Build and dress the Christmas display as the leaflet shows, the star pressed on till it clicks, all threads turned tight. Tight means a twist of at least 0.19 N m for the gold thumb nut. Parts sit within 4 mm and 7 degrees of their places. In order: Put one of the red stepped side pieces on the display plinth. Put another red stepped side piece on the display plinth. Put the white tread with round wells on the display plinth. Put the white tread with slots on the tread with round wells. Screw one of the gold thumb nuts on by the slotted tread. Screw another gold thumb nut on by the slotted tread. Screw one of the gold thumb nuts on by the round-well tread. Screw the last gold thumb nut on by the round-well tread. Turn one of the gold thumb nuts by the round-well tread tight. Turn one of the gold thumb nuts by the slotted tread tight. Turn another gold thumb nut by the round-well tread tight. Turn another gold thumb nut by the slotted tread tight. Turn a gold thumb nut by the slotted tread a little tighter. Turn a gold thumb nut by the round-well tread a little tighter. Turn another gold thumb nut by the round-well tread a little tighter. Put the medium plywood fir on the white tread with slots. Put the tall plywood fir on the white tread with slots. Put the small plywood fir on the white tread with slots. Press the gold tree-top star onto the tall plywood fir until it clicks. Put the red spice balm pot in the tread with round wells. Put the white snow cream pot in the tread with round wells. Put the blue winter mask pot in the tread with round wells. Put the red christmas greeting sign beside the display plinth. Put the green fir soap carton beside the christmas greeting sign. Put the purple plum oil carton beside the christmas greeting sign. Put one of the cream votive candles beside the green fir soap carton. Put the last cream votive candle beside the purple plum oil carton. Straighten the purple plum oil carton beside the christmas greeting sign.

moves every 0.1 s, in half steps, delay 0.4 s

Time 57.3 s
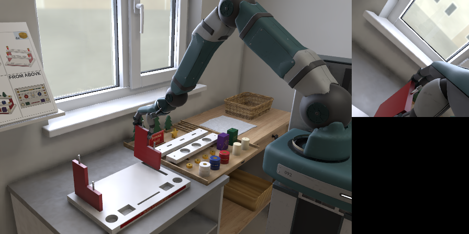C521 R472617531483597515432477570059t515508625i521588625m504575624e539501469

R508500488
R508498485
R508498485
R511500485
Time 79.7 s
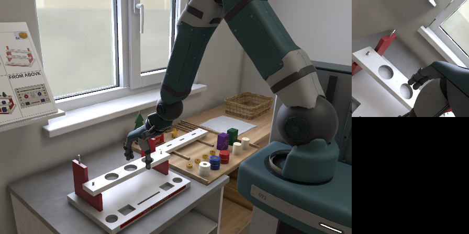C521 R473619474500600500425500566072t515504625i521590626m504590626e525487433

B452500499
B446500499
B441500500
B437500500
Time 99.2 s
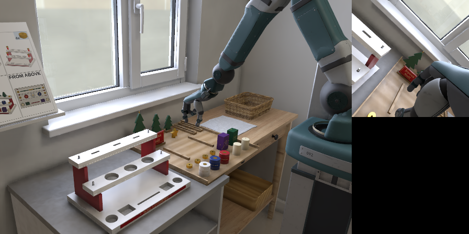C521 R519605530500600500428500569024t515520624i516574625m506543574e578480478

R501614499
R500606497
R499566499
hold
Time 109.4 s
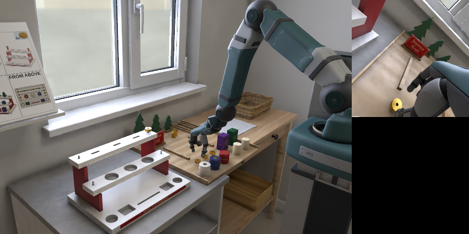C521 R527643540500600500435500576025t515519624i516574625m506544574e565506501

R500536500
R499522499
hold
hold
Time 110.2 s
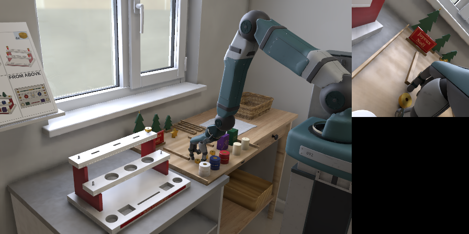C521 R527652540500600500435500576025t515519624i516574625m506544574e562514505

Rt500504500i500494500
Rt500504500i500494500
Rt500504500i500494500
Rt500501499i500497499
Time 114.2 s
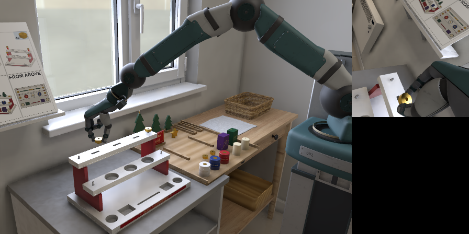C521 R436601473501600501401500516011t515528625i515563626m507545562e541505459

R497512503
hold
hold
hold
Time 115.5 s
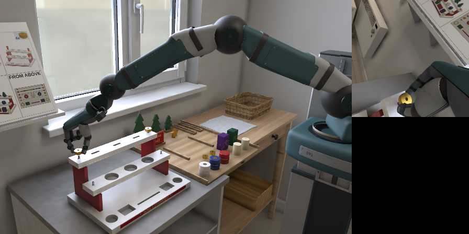C521 R426609470499600500401499515011t515528625i515563626m507545562e534517458

hold
R500504500
R500510500
hold
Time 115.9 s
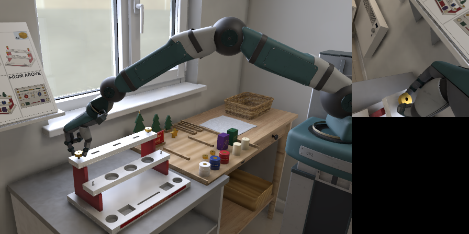C521 R426610470499600500401499515011t515528625i515563626m507545562e534518458

hold
hold
hold
hold
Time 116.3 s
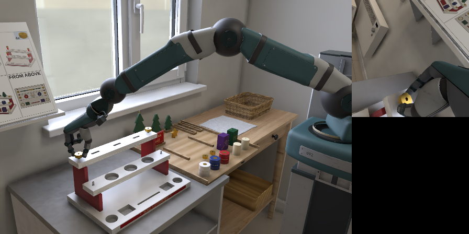C521 R426612470499600500401499515011t515528625i515563626m507545562e533518458

Rt501505499i501495499
Rt500499500i500499500
Rt500498500i500502500
Rt500496500i500504500
Rt500494500i500508500m500500502
Rt500496500i500506499m500497504
Rt500499500i500503500m500499508
Rm500499509
R500492500t500501500i500499500
R500480500m499500504
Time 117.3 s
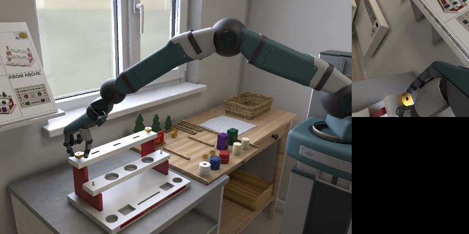C521 R426612470499600500401499515020t515523625i515570626m507544564e533518458

R500478500
R500486500
hold
hold
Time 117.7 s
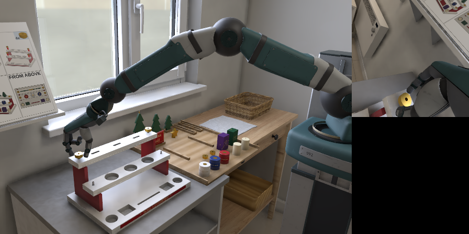C521 R426611470499600500401499515019t515523625i515570626m507543573e534518458

hold
R528462474500496500500t500496500i500504500
R558426448500492500500
R581416449503492500500
R589432469503492500500
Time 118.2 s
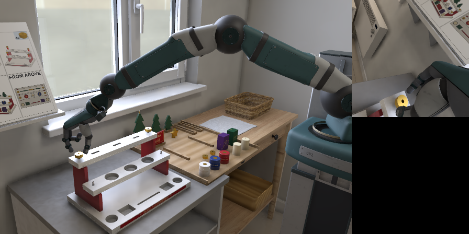C521 R426608470499600500401499515018t515523625i515570626m506543574e534516458

R589476513506494500500
R590520553510498502500
R591542574513500502500
R586546581513502502500
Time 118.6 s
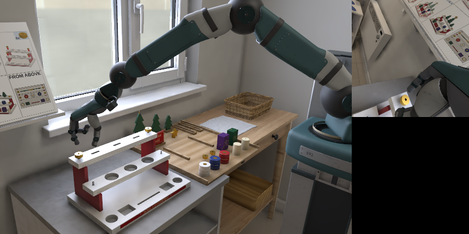C521 R439594461498600501400498510024t515520625i515574626m506543574e547496453

R585548582513502502500
R583550584514504500500
R583548584514504500500
R585548585514506500500
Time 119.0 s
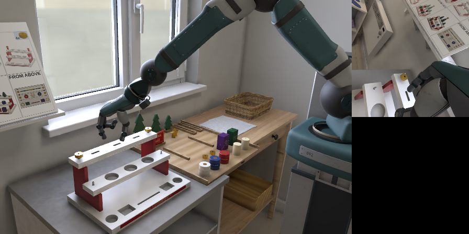C521 R459598473496599509400495508024t515519625i515574626m506543574e556488458

R585548585514508500500
R585550585516508499500
R585550585516508499500
R583548586516510499500
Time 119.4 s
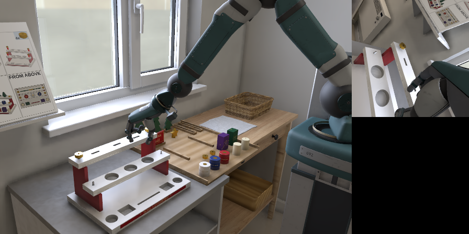C521 R475608488495598518401493510024t515519625i515574626m506543574e558488463

R585548588514510498500
R586550586516512496500
R586550586516512496500
R585550585516512496500
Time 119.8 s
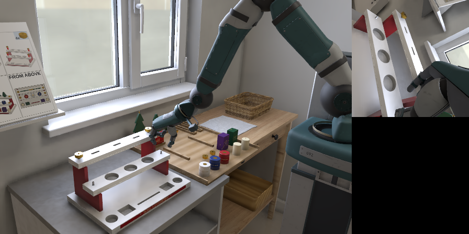C521 R493618506496596529402491515024t515519625i515574626m506543574e559490473

R585550585516512493500
R585548585516514493500
R586548586516514493500
R581546581514512492500
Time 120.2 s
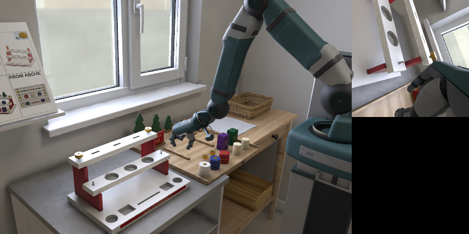C521 R511629525500592539403491522024t515519625i515574626m506543574e560497486

R551528551509508495500
R519510518
hold
R501500501
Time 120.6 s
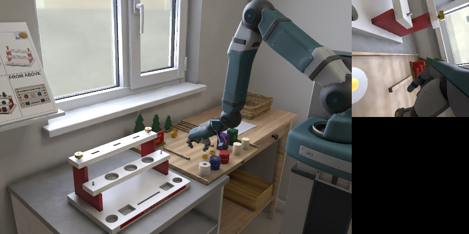C521 R532641545509586550405492531024t515519625i515574626m506543574e565510504

hold
hold
R501520499
R503540500
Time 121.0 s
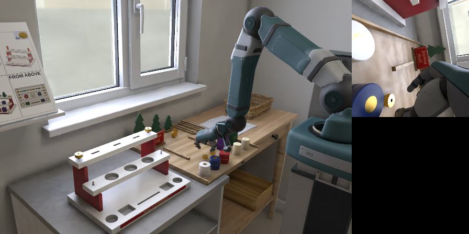C521 R536643549512585552406493533024t515519625i515574626m506543574e565511506

R501544501
R500536500
R501522499
hold
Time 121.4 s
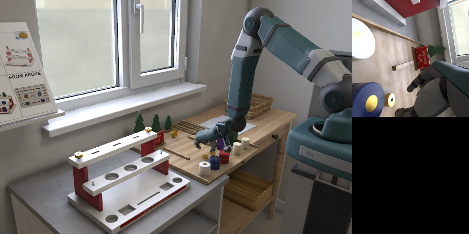C521 R536646549512585552406493533024t515519625i515574626m506543574e564515508

hold
Rt501506500i500494500
hold
R497502500t501506500i500494500
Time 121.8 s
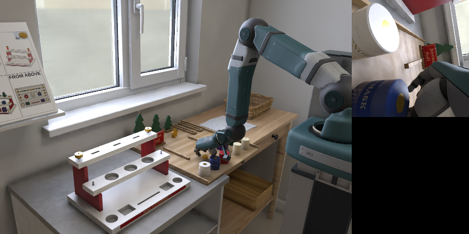C521 R537652549512585552406493534024t514520624i515574626m506543574e563520509

Rt502505500i500494500
Rt502505500i500494500
Rt502505500i500494500
Rt502506500i500493500
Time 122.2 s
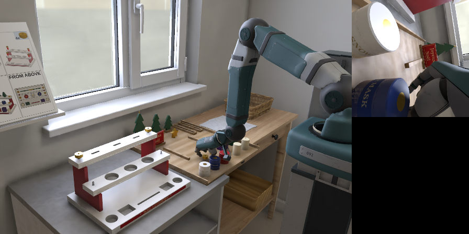C521 R537652549512585552406493534018t514523625i516569626m506543574e563520509

Rt502506500i500498500
Rt502504499i500495498
Rt502508498i501492497m500500498
Rt502510497i501489497m501500497
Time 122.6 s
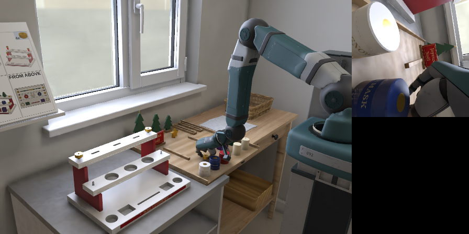C521 R537652550512585552406493534011t513527625i516563626m506543574e563520509

Ri501491497
Rt503511497i502490497m500500497
Rt503510498i502492498m500500497
Rt503507499i501495499m500500497
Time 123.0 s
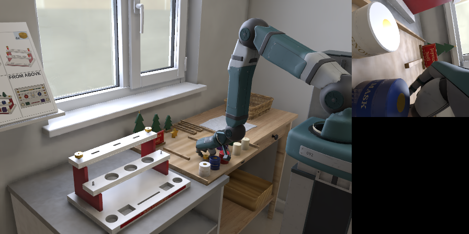C521 R537652550512585552406493534010t513527625i515562625m506543573e563520509

R499496499t502506499m500500497
R495474494t502507498i500494498m500500497
R486448488500496500500t501506499i500495499m500500499
R460438463500488500500
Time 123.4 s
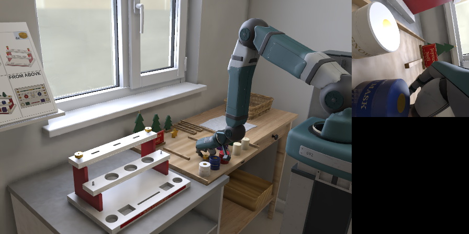C521 R537652549512585552406493534010t513528624i516562626m507544569e563520509

R431440438500480500500
R416442428500476500500i501494498
R415444426500474500500t500507499i501492498
R416444425500474500500t500508498m500501499
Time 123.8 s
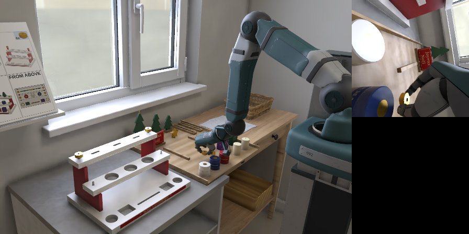C521 R532643546510585552405493529011t515528625i515562626m507544567e563511504

R415442423500474500500t500509498i501491498m500501498
R414442422500476500500t501510497i502490497
R415446426499478501500t501511497i502489496m500500498
R421464439499480501500m500500498
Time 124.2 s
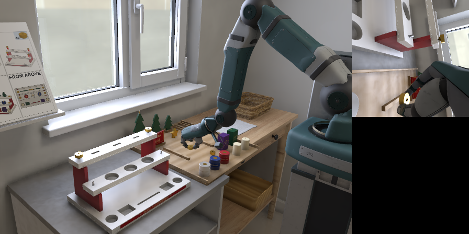C521 R516632532501584554401493513010t514528625i515562626m507544567e559503493

R431488455500484500500i501490497
R454508477t501509498i501491498
R478518494t500508498i501492498
R493512501t500507498i501493498
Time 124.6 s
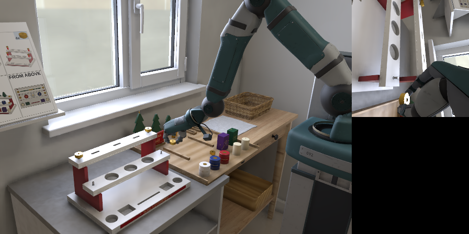C521 R496620516491584553400493494010t514528625i516561625m507545564e557493477

R499504499t500505499i501494499m500500502
Rm500500503
hold
Rm500500502
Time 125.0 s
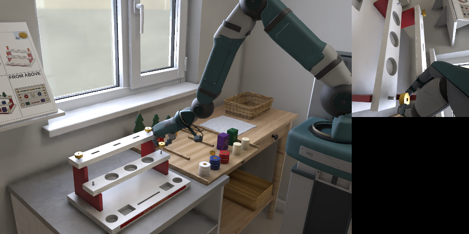C521 R490622513489584552401493490010t514528624i515562626m507545563e554496476

R500506500499502501500
R499512499496502501500
R497514500496502501500
R497514500
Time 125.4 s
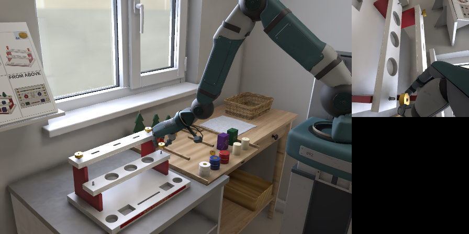C521 R490622513489584552401493490011t514527625i516562626m507544566e554496476

R500514500499502501500
R500512500
hold
hold
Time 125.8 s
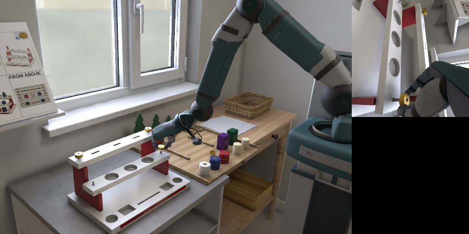C521 R489625513489586551401492492011t514527625i516562626m507544567e552499477

hold
R501506499
R501510499
hold
R500502500
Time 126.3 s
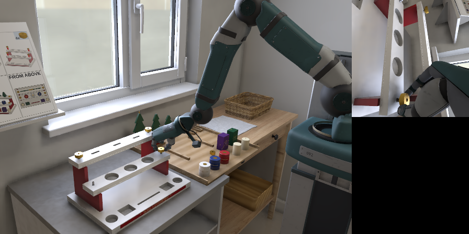C521 R489627513489586550401491493011t514527625i516562626m507544567e551500478

Rt502507499i501493498m500500501
Rt502508498i501493497
Rt501506499i501494498m500500499
Rt500502500i500498500m500500499
Rt500499500i500501501
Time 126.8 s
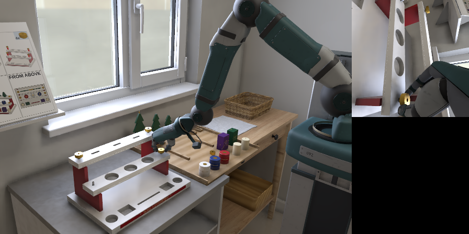C521 R489628513489586550401491493011t513527625i516562626m507544567e551501478

Rt500496500i500503500
Rt500495500i500505500
Rt501493500i499510499m500500502
Rt501499500i499506499m499501504
Rt502501500
R501498499i500499500m500499505
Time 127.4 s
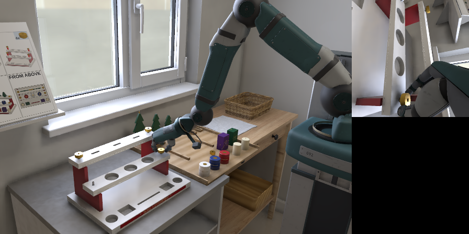C521 R489628513489586550401491493014t513525625i516564626m507544566e551501478

R506482495
R512464489m500499504
R520460481500498500500
R526468478
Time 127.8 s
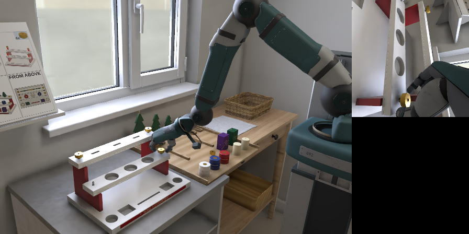C521 R489628513489586550401491493021t514523625i515571625m506545570e551501478

R517482486
hold
hold
hold
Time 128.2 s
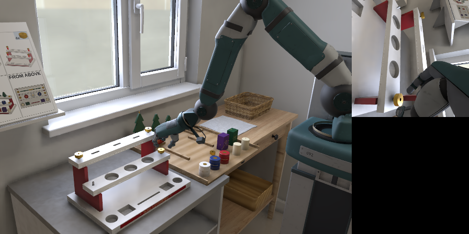C521 R493621510488586550401491492019t515523625i515570626m506543574e555495475

R541506503494508500500t500496500i500504500
R580514513490518501500
R586524545487530501500
R577532579483538502500
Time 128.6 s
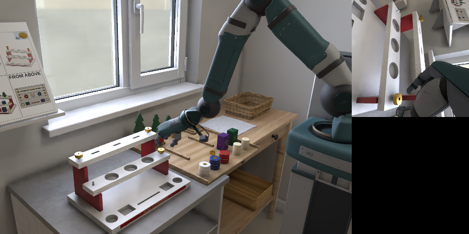C521 R494620509488586550401491492019t515523625i515570626m506543574e556493474

R573538596483544502500
R574538600484544504500
R576536599486544505500
R577536600486544505500
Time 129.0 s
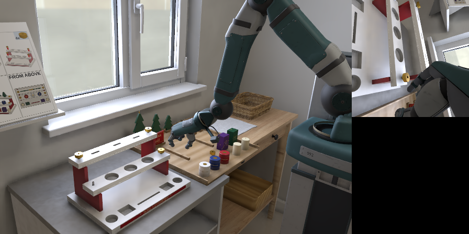C521 R511625517497590543401490514025t515519625i515574626m506544574e560493482

R576538602486544505500
R577538600486544508500
R580536600486544508500
R575534595488540508500
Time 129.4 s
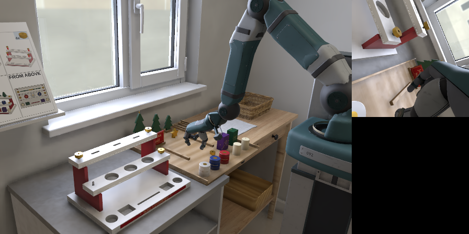C521 R525632535505594533410490542025t515519625i515574626m506544574e564498492

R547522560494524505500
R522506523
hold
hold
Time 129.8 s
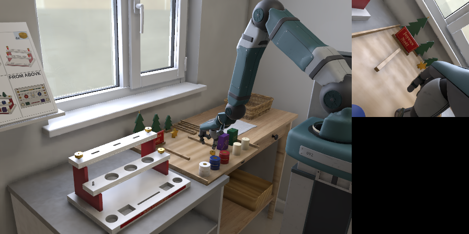C521 R541641555508598519429492570025t515519625i515574626m506544574e572505506

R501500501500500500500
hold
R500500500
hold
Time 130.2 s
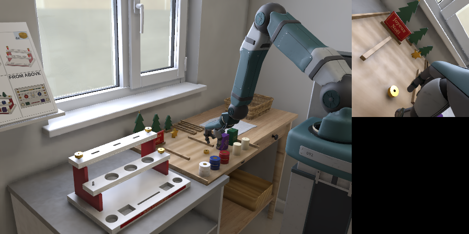C521 R545643560508598517434492575025t515519625i515574626m506544574e575508510

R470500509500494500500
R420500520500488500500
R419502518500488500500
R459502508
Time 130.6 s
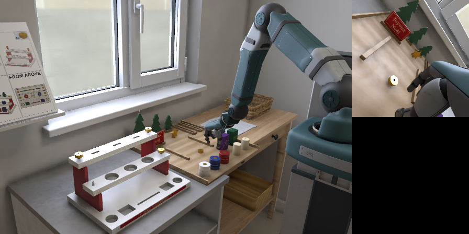C521 R546643560508598517435492575025t515519625i515574626m506544574e575508510

R490498501
hold
hold
hold
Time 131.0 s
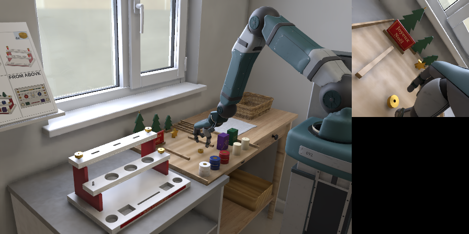C521 R533643564507598517429493571025t515519625i515574626m506544574e571511509

R501520499
R501540499
R499546499
R499538499
